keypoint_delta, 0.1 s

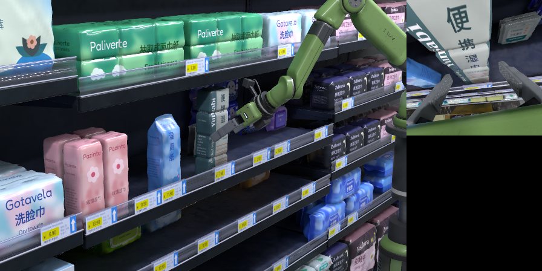R 68 439 1814, -66 61 43, 54 -2 84, 104. Camera 572, 0 24 97, 100 -1 0

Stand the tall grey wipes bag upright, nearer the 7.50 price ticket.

R521484495519523480511524485
